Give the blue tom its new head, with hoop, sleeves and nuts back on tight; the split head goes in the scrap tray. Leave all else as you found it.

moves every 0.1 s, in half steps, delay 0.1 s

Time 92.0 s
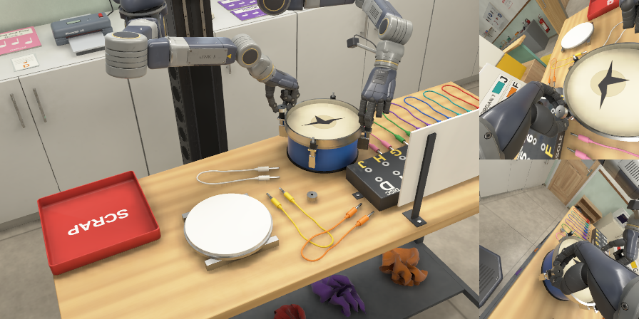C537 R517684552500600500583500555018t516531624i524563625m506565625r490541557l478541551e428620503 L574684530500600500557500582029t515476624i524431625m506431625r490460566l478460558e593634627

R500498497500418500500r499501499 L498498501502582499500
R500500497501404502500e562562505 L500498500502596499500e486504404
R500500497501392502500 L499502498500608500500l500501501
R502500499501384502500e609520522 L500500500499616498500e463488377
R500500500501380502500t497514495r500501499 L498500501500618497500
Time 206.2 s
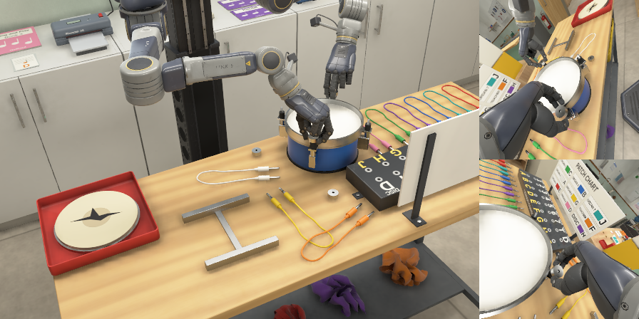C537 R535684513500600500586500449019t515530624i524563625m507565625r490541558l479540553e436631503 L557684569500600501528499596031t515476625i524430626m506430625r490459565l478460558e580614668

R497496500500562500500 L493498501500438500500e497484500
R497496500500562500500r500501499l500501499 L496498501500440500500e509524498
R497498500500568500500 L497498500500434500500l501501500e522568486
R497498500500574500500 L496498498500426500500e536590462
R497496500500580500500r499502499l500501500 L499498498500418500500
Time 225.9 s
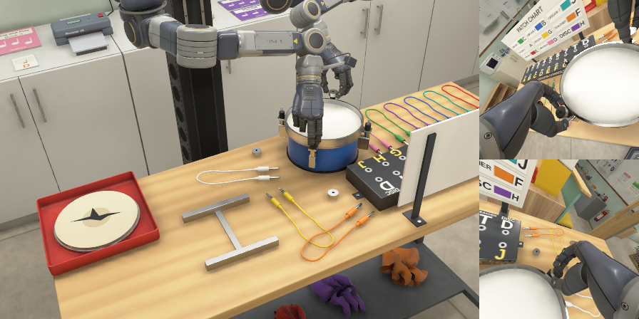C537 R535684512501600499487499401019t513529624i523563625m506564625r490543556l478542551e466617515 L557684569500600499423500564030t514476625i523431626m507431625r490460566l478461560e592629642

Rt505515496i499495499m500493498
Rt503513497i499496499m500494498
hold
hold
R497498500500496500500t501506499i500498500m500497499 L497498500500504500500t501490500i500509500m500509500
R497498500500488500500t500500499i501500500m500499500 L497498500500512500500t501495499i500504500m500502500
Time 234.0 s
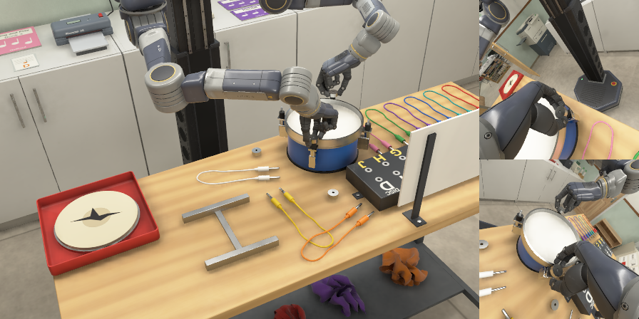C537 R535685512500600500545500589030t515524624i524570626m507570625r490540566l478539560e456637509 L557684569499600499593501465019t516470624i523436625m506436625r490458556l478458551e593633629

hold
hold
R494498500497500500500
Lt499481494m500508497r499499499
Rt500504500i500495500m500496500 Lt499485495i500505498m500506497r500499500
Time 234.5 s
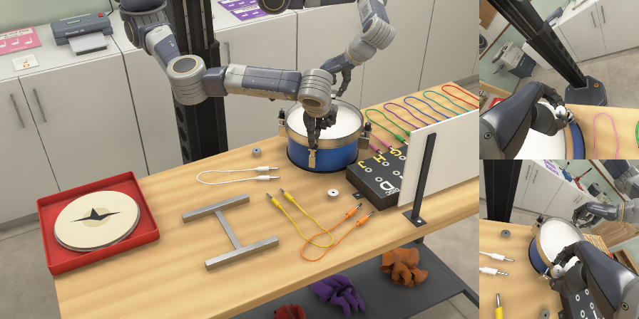C537 R535684512500600500528500596030t515524624i524570626m507570625r490540566l478539560e459636511 L558684569499600500585501448019t516470624i523437625m506436625r490458556l478458551e593630625

R496498501500504500500t500512500i500487500m500488500 L496498501500496500500t500495498i500502499m500502499
R496498501500512500500m500488500 L496498501500488500500t500501500i500499500m500499500r500501500
R494500500500536500500t500503499i499498499m499500499 L496498501499464498500t501502500i499498500m500498500r500501500
R496502498499562498500t502512495i498496496m499498496r500500497l501500498 L497498503500438497500t501502500i500496500m500497500e499504554
R496502498499586498500t504520492i498492496m499494495e410512472 L497500503502414499500t501502500i500497500
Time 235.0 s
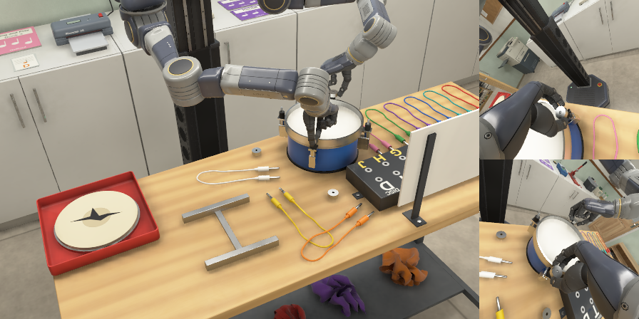C537 R535684512500600500545500589021t514529625i524565626m506565626r490540566l478539559e451639507 L557684569499600500594501465023t516473624i523435625m506434625r490458556l478458551e593631633

R496500501500602500500t504520493i498489496m500492496r500500497l501500497e404494474 L497500503500400500500
R497498503502598499500i498486496m500490497r500500497e418478481 L497498503500402500500t500502500m500499500r500501502l500501501e479498595
R497498503500588497500t503519494r500500497l501500498 L498498501500412500500
R497498503500582497500r500500497l500500498 L498498501500420500500t499501500i500499500l501503503e476486576
R498498501500576497500t504520493r500500497l500500498e480446496 L498500501499424498500i500498501r500501505l501501505
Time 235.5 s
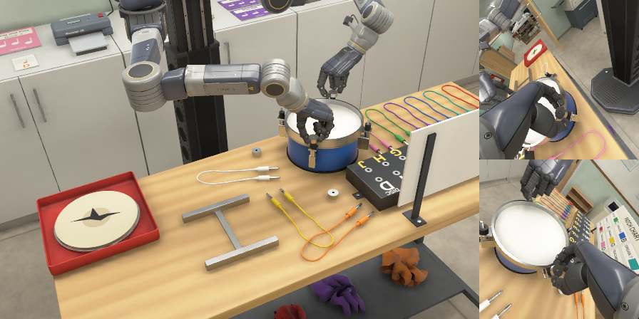C537 R534684512500600500597500524018t514531624i524565625m506564625r490540561l479539555e431632503 L557684569499600501588500548028t516475624i523432625m506431625r490459558l478459552e588629657

R498498501500572500500e500430500 L498498501499428498500m500499501r500501504l501501503
R498498501500572500500r500501497l500501498e521430506 L496498501500432500500l500500502
R500498503502572499500 L496500501500432500500m500499500r500500502l500500502
R498498501502570499500e536468508 L497500500500430500500
R500498500502568499500r499501499l500501499 L497498500500432500500r500500502e484428503
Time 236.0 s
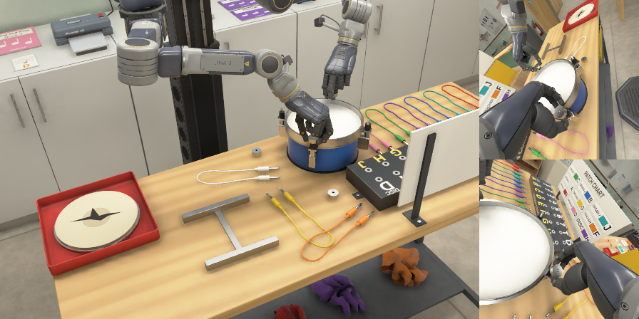C537 R534685512500600500591500458018t514531624i524564625m506564625r490541557l479540552e436617504 L557684570500600501539500592030t515476624i523430626m506430625r490460563l478461557e581616668

R500498500500566500500 L496498501500436500500r500500502l500500502e493466498
R500496500500564500500 L496498501500438500500r500500502e506522500
R500498500500568500500m500492497r500502499l500501499 L497498500500434500500e520578496
R500498500499576498500 L499498498500426500500l501500501e532602473
R500498500500582500500 L500498497500418500500
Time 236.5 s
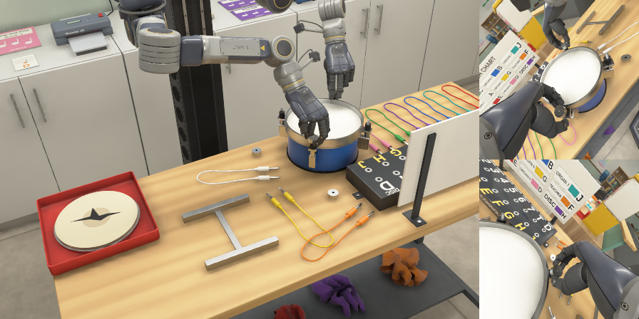C537 R535685512500600500549500413018t513530624i524564625m507564625r490543556l478542551e451615508 L556684570499600501478499598030t515476624i523430626m506430625r490460565l478461559e583625666

R500498497500586500500t506522493i498489497e578512533 L500498497500412497500
R500498497500586500500 L500498497500412497500
R499496498500558500500 L499498498500442497500
R497498500500524500500t509522492 L500500500502478499500
R497498500 L497500503
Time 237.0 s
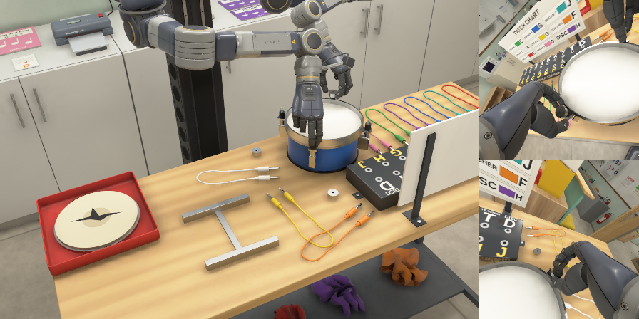C537 R535685512500600500487500401018t510530624i524562625m507564625r490543556l478542551e466618514 L557684569500600499424500564030t515476624i523430626m506430625r490460566l479461560e592631643

Rt511523492i498491497m499492496
Rt509518494i498493497m499493497 Lt500498501i500504500m500503500
R499498498501498502500t503507499i499497499m500497499 L497498500502504499500t500490501i500512500m500511500
R499496498500496500500t499499500i501500500m501500500 L497498500500510500500t500489500i500512500m500512500
R497494500502496499500t500498500i500502500m500502500 L497500503500532500500t500499499i500502499m500499499
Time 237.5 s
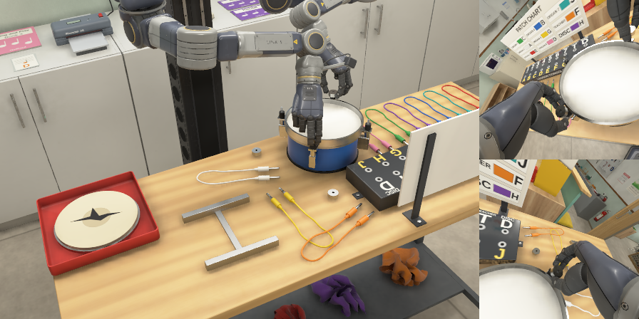C537 R535684512500600499488499401020t511529624i524563625m507564625r490543556l478542551e466618514 L557684569500600500425500566021t515472625i524435627m506435626r490460566l479461560e592631644

R497494500502496499500t500498500i500503500m500504500 L495502504501558502500t501491496i499503497m500500497r500500499l500500498
R496486501501496502500t501497500i500505500m500505500 L494502505501574502500t502482493i498507496m500505496r500500497e462480609
R494478502501496502500t503494500i500508500m500506500r500499502l500500502 L495498504498580501500t502480493i498512496m500509497l500500497e455458594
R490474506502490499500t504495500r500498506l501498505 L496498501498578501500r500500497
R480478514502480499500t503497500i499503500r500499504l501497505 L496498501497574500500i498514496m500510497r500500497l501499498
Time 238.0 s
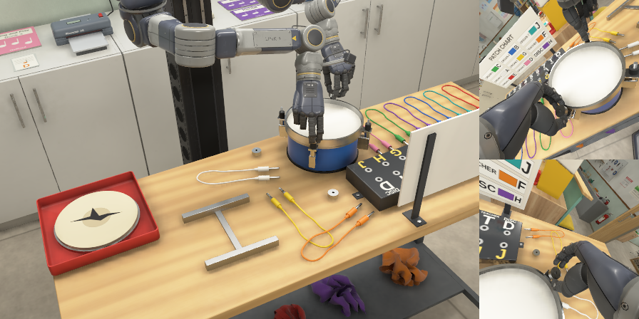C537 R535681512500600500492500400033t512522624i525570625m507571625r490542557l478542552e463615513 L557684570499600501473499596019t516469623i524434625m506435624r491460563l479461557e583623667

R470480520500472500500t502500500i499501500r500497504l501498505 L496498501497570500500l501499498
R461486528500464500500r500498504l500500503e452478484 L496498501498570501500r500500497l500499498
R458488534500458500500l500500502 L496496501498570501500i499513496l500500498e506524492
R450492537500452500500l500500502 L496496501498574501500t502481494m499508497r499499497l500500498
R438500548500438500500r500501502 L496498501500588500500
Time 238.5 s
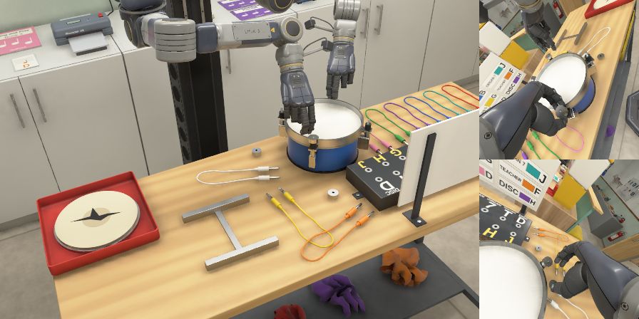C537 R526677519500600499524499403036t514521624i524572625m507572625r490539564l478539558e449610508 L557684569500600500538500592019t515469623i524435625m506436625r491460559l479460554e582626668

R423512558501424502500e395496476 L494498502500602500500l500499498e535548430
R419524562501418502500e387504481 L494498502500610500500
R422540559500416500500e385516488 L496498501500610500500r500499499
R431556554500416500500e394528496 L497498503500610500500
R441568548501416502500e406532501 L497498503500610500500
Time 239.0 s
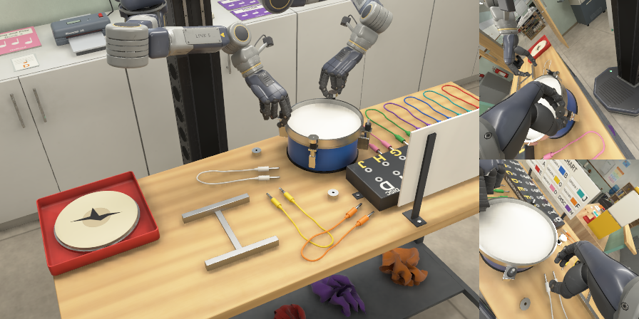C537 R507684534500600499583499444036t514521624i524572625m507572625r490540566l478539560e420612504 L557684569499600500598501521018t516470624i524436625m505437624r490459557l478459552e591634644

R453580538501418502500e430526505 L497498503500606500500i498511497m501507497r500498499
R465586527502424499500e461508504 L497498503499596498500e507478404
R479576515502436499500e503490503 L497498503500560497500t498480493m501506497
R491558505500454500500e534472500
R498530501500476500500e531476500
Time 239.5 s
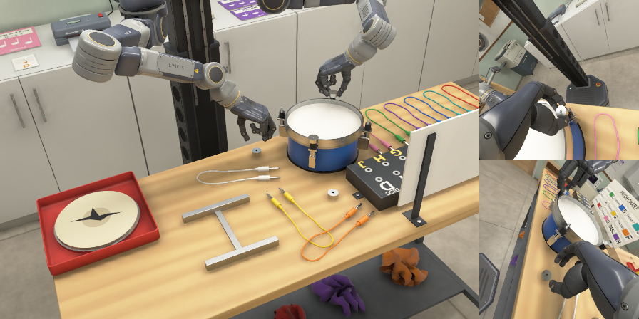C537 R498704541500600500600500509036t514521624i524572625m507572625r490540566l478539560e414613505 L557684569499600500585501448018t519470624i524436625m505438624r490457556l478459551e593631625

R500510503500492500500e516490500 Lt495480493m501505498
Re504498499
hold
Lt496485495i498508497m500504498
L498498504500498500500t499495498i499503499m500502499
